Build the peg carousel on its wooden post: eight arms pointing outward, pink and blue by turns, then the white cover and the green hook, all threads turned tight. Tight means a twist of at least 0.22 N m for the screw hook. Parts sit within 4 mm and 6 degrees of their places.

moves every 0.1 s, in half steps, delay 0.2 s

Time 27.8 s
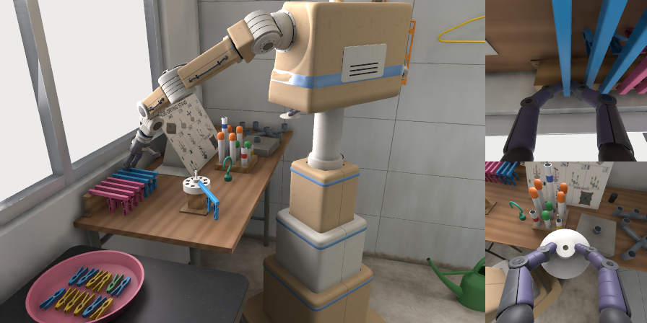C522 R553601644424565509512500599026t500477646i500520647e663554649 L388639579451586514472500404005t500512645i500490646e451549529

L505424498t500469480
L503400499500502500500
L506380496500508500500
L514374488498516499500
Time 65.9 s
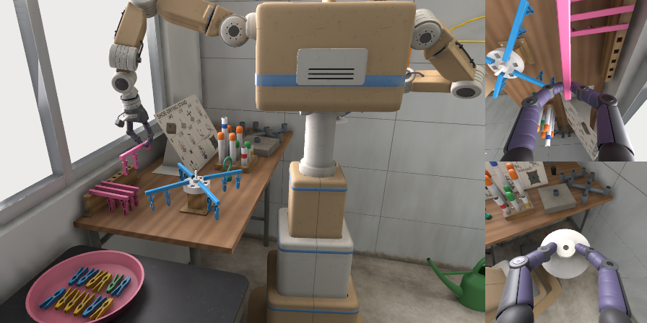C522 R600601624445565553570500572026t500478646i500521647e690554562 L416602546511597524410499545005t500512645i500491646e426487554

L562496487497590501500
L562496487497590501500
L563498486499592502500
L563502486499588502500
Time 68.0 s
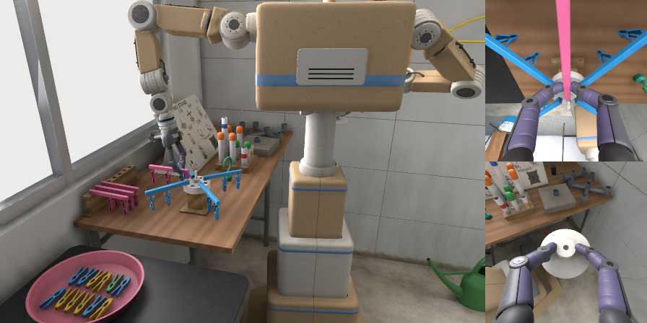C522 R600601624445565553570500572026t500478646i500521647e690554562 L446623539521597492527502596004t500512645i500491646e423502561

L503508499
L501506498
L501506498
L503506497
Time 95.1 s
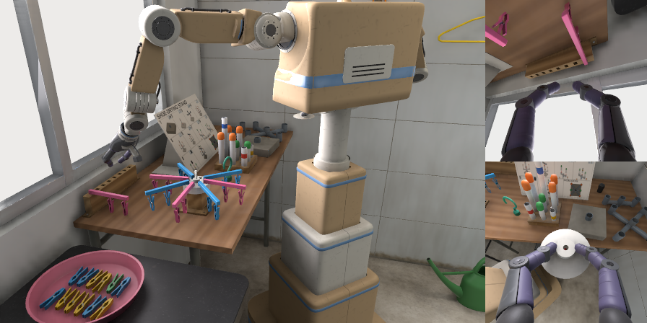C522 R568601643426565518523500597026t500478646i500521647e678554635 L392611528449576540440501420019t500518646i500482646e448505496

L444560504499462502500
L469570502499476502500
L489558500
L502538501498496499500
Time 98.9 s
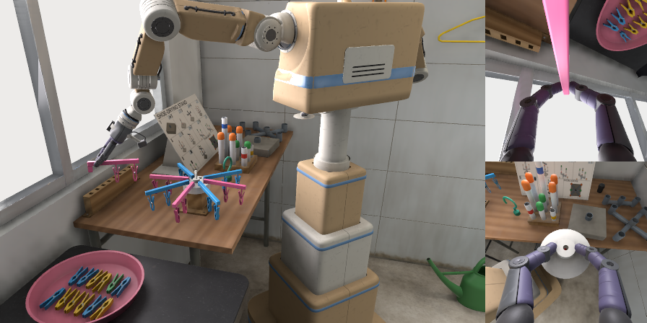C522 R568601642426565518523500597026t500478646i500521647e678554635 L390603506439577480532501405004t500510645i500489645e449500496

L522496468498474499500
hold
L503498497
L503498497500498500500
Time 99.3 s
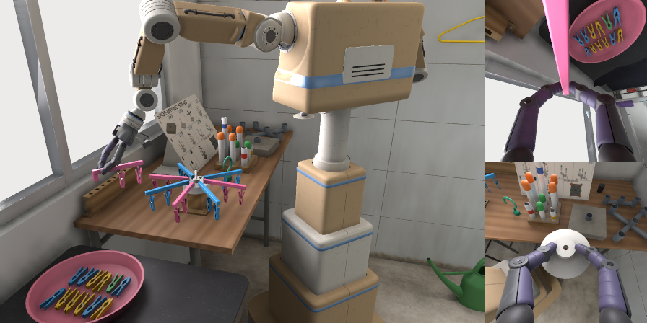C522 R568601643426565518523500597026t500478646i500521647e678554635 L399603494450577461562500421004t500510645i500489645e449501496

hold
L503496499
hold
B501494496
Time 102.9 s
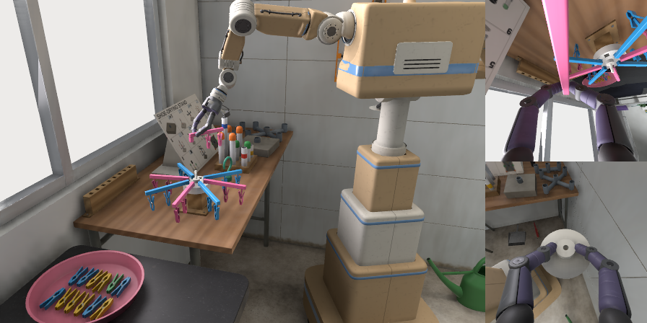C522 R663601675436565542555500584026t500478646i500521647e763554631 L457603575453578460566501425004t500510645i500489645e501502577

L522534407503436499500
L517564435502454501500
L510584461502470501500
L506574481499486502500
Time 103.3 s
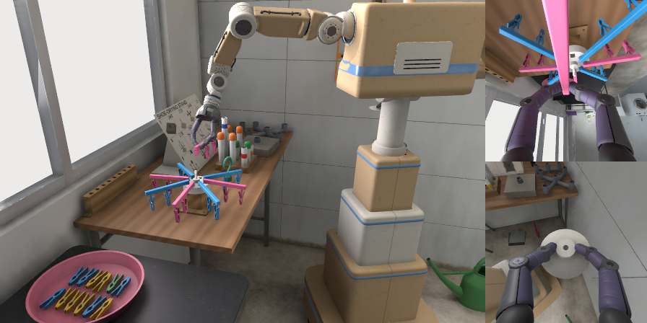C522 R663601675436565542555500584026t500478646i500521647e763554631 L462608554478580444594501465004t500510645i500489645e501504577

L503548493499496502500
L503522499
L503508499
hold
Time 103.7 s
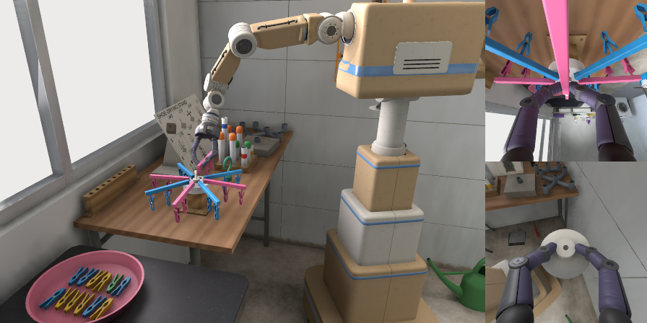C522 R662601676436565542555500584026t500478646i500521647e763554631 L463623550483580442597501474004t500510645i500489645e501520579

hold
hold
L503498499502502501500
L503502497504504502500
L504506495504504502500
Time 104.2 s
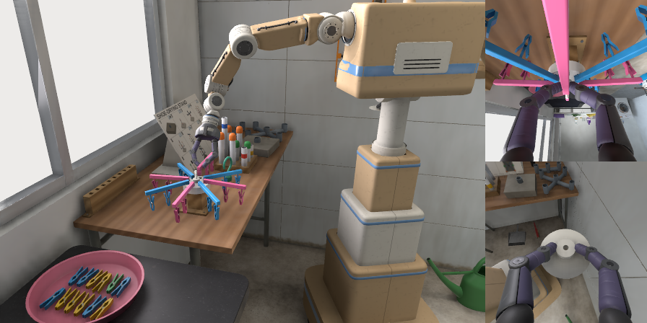C522 R663601675436565542555500584026t500478646i500521647e763554631 L463624550483580442596502474004t500510645i500489645e501521579

L503506497
L503506499t500470481i500544466
L503506499
L503506499
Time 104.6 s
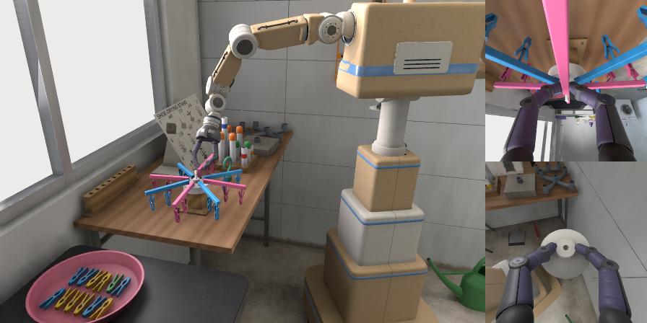C522 R663601675436565542555500584026t500478646i500521647e763554631 L463625550481581444596503472004t500510645i500489645e501521578

L503506499
L503506499
L501506498
L501504498
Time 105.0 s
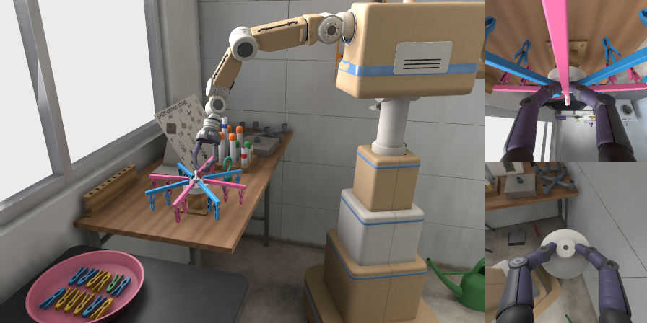C522 R663601676436565542555500584026t500478646i500521647e763554631 L463627550481581444596503472005t500510645i500489645e501523579

L503502499
hold
hold
hold
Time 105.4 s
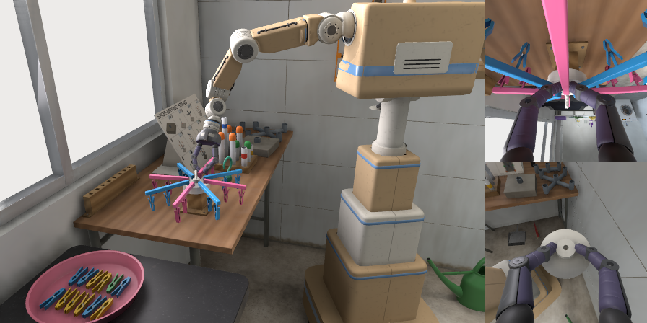C522 R663601675436565542555500584026t500478646i500521647e763554631 L463629550481581444596503472005t500510645i500489645e501525579

L501502498
L501508498t500476486i500536476
L503510499t500491496i500514494
L503508499t500501500i500499500
L503504499t500503500i500497500
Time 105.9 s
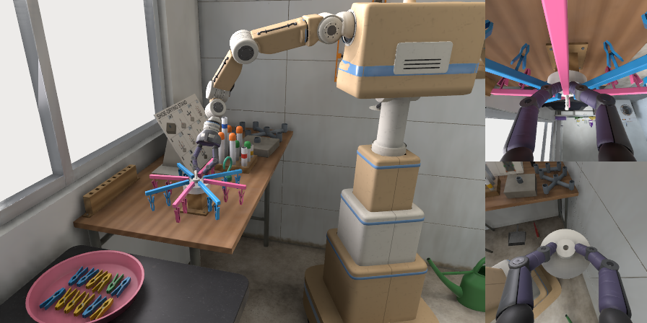C522 R663601675436565542555500584026t500478646i500521647e763554631 L463630550481581444596503472005t500510645i500489645e502526579

Lt500504500i500496500
L502500496
L502494496
L503472499t500502500i500498500
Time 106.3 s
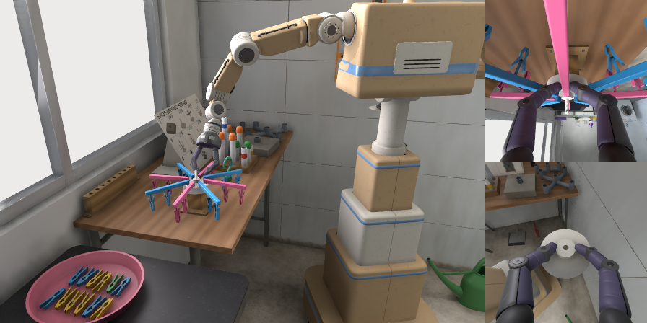C522 R663601676436565542555500584026t500478646i500521647e763554631 L463631550481581444596503472012t500514645i500486646e502528579

L503444499t500502500
L504414500500502500500t500502501
L504398502501504498500t500507501i500493501
L508412508502512494500t500519501i500481501
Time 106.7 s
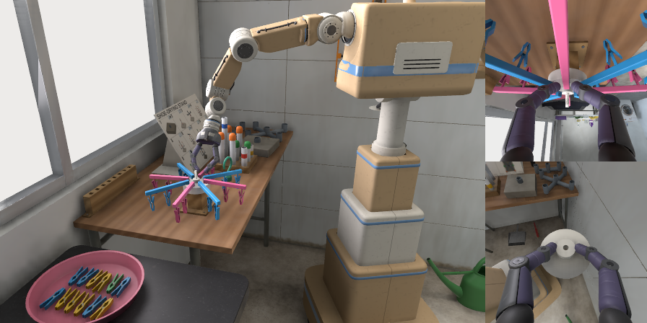C522 R662601676436565542555500584026t500478646i500521647e763554631 L463626550481581444596503472017t500517645i500483646e501522578

L513438516504522491500t500527500i500473501
L520466530505540483500
L526480546508558475500
L532486562511578470500i500495499
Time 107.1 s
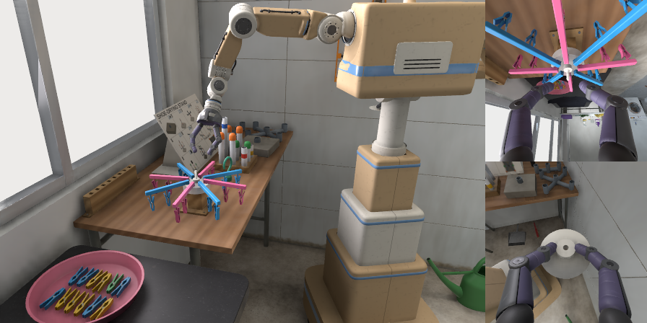C522 R663601675436565542555500584026t500478646i500521647e763554631 L464609552478582447593501463050t500535647i500468647e501503577

L537488570513590464500
L541486576513596460500
L540486578513596460500
L538488579515598461500
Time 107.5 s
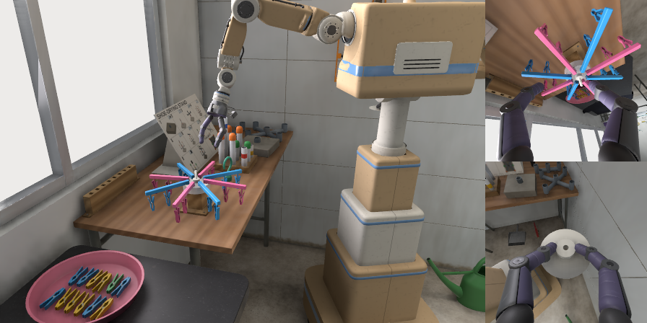C522 R663601676436565542555500584026t500478646i500521647e763554631 L470606565473590466559488420074t500546646i500455647e503491576

L534488573516594463500
L530488563514584467500
L522494544509568473500
L515512526506548481500
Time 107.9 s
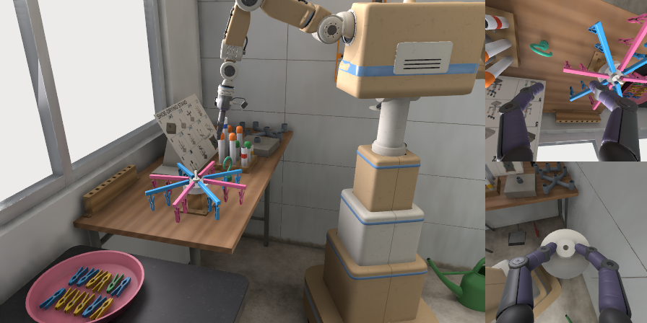C522 R663601676436565542555500584026t500478646i500521647e763554631 L479604583485598491490489401074t500546646i500455646e506483575

L508534512506528487500
L506566507503516493500
L505588504
L504578502500502500500
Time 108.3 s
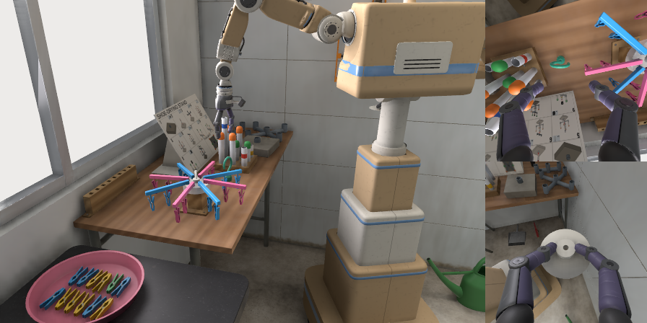C522 R663601676436565542555500584026t500478646i500521647e763554631 L482607590499600499454499411074t500546646i500455646e505486577

L502554501
L503526499
hold
L503498497
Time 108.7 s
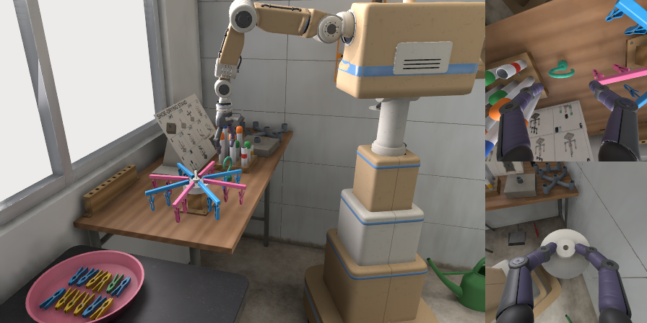C522 R662601676436565542555500584026t500478646i500521647e763554631 L482623591501600500450500413074t500546646i500455646e501501577

L503498499
hold
hold
L506514502
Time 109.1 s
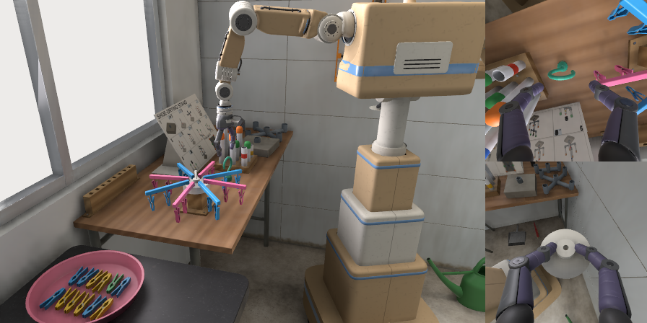C522 R663601675436565542555500584026t500478646i500521647e763554631 L483625591500600500451500413074t500546646i500455646e501502577

L509534504502500501500
L508548506
L508550506
L507544505
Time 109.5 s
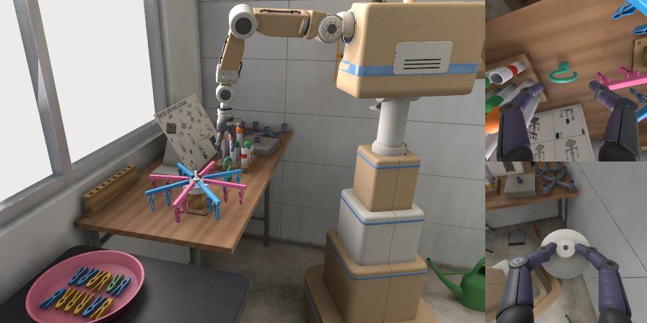C522 R663601676436565542555500584026t500478646i500521647e763554631 L483629592500600500451500413074t500546646i500455646e500506577

L506534502
L504520502
hold
hold
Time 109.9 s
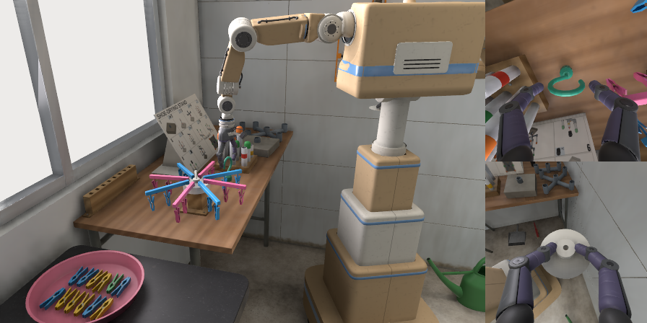C522 R662601676436565542555500584026t500478646i500521647e763554631 L484639593500600500451500413074t500546646i500455646e500516578

Lt500495500i500505500
hold
Lt500495500i500505500
Lt500495500i500505500
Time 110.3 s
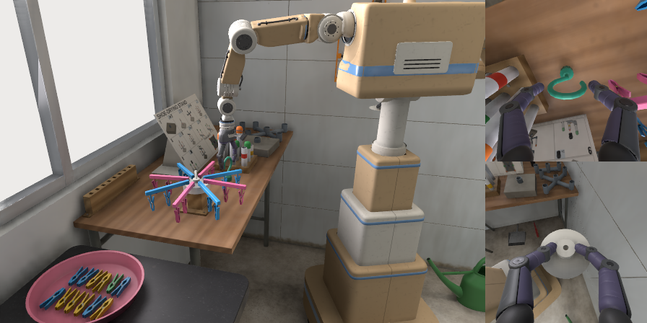C522 R663601676436565542555500584026t500478646i500521647e763554631 L484640593500600500451500413070t500543646i500457646e500517578

Lt500495500i500505500
Lt500499500i500505500
Lt500487498i500520497
Lt500473493i500539488
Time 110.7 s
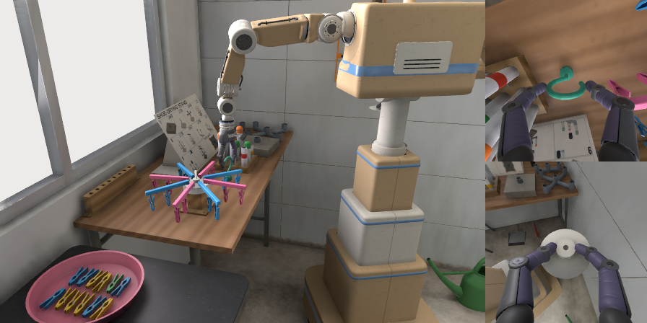C522 R663601675436565542555500584026t500478646i500521647e763554631 L484640593500600500451500413062t500539646i500461647e500517578

Lt500461486i500552476
hold
Lt500461486i500553475
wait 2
L502480496
L501458494
L500432489
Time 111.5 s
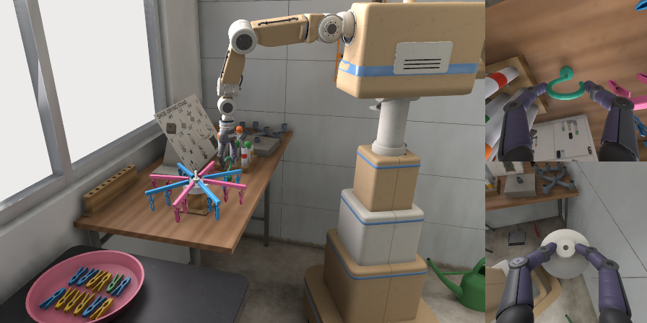C522 R663601675436565542555500584026t500478646i500521647e763554631 L484640593500600500451500413057t500537645i500463646e500517578

L499412487
L499396487
L500390489
L501392494
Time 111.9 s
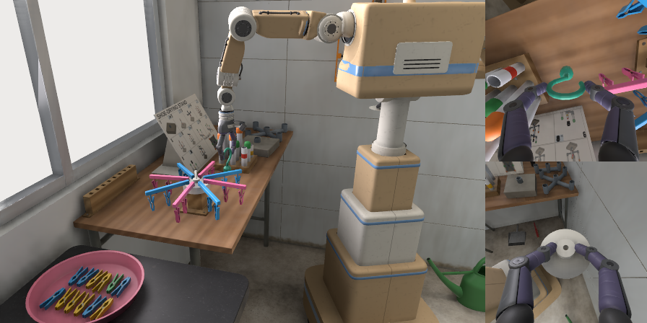C522 R662601676436565542555500584026t500478646i500521647e763554631 L484627592499600501451500413057t500537645i500463646e501504578

L502402496
L503418497
L503440497
L501468498
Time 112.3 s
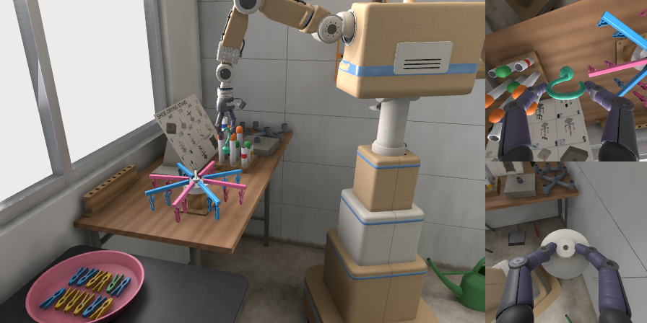C522 R663601676436565542555500584026t500478646i500521647e763554631 L483606590499600500451500413057t500537645i500463646e506484577

hold
hold
hold
hold
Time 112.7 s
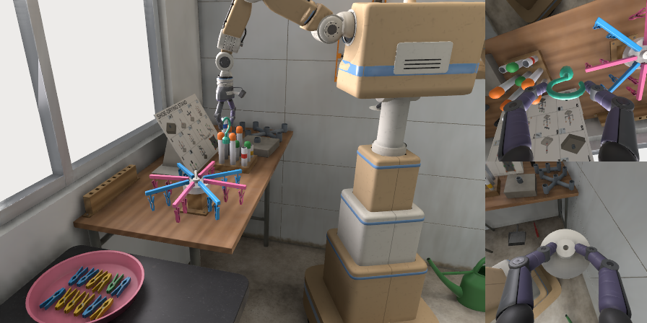C522 R663601675436565542555500584026t500478646i500521647e763554631 L483598590500600500451500413057t500537645i500463646e509477576

B499503505
B498509513
L502498496 B497516522
B496523532
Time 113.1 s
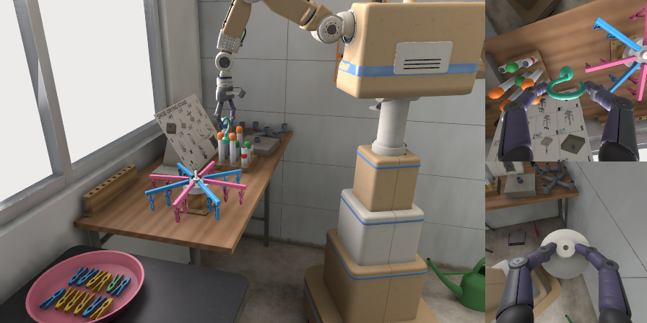C522 R662601676436565541554500584026t500478646i500521647e763554632 L483598589500600500451500413057t500537645i500463646e508478576

B494530541
B493536550
B491540557
B490544562
